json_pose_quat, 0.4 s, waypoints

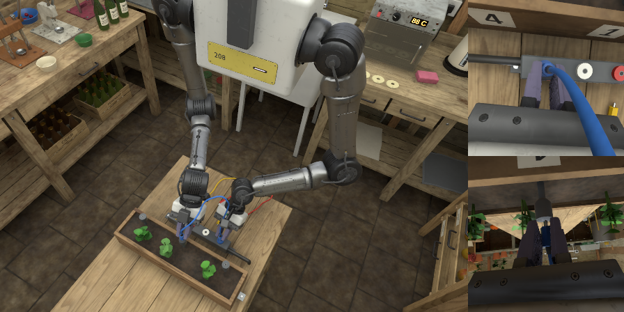R 443 -2 152, 60 8 -80, -13 99 0, 14. L 360 94 73, 61 -7 -79, -12 -99 0, 14. Base. Camera 753 290 1085, -56 -25 -79, -45 89 4
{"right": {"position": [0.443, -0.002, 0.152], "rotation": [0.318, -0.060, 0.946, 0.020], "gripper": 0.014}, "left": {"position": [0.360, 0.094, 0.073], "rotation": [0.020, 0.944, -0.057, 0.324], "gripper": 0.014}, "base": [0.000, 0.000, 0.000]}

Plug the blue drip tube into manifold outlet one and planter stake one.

{"right": {"position": [0.440, -0.002, 0.138], "gripper": 0.000}, "left": {"position": [0.356, 0.094, 0.059], "gripper": 0.000}}
